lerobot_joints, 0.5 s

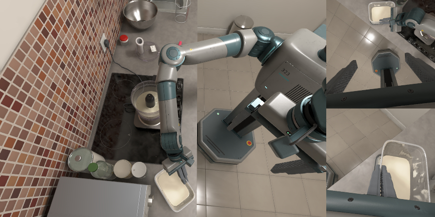R joints 94 27 -108 84 -64 42 -41, 713 -7 105, 12 58 -81, 99 -10 8, 3. L joints 146 5 -124 65 -30 96 -134, 575 20 530, 0 0 -100, 0 -100 0, 128. Torso joints 767. Camera 814 -61 946, -28 -32 -91, -77 64 2
{"right_j1.pos": 94.4, "right_j2.pos": 27.0, "right_j3.pos": -107.9, "right_j4.pos": 83.9, "right_j5.pos": -64.4, "right_j6.pos": 42.2, "right_j7.pos": -41.3, "right_grip.pos": 2, "left_j1.pos": 145.9, "left_j2.pos": 4.7, "left_j3.pos": -124.3, "left_j4.pos": 65.4, "left_j5.pos": -30.4, "left_j6.pos": 96.1, "left_j7.pos": -134.0, "left_grip.pos": 100, "t1.pos": 766.9}

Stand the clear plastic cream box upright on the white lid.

{"right_j1.pos": 91.0, "right_j2.pos": 26.3, "right_j3.pos": -109.5, "right_j4.pos": 82.6, "right_j5.pos": -65.5, "right_j6.pos": 38.8, "right_j7.pos": -43.0, "right_grip.pos": 0, "left_j1.pos": 145.9, "left_j2.pos": 4.8, "left_j3.pos": -124.3, "left_j4.pos": 65.7, "left_j5.pos": -30.4, "left_j6.pos": 95.9, "left_j7.pos": -133.9, "left_grip.pos": 100, "t1.pos": 768.1}
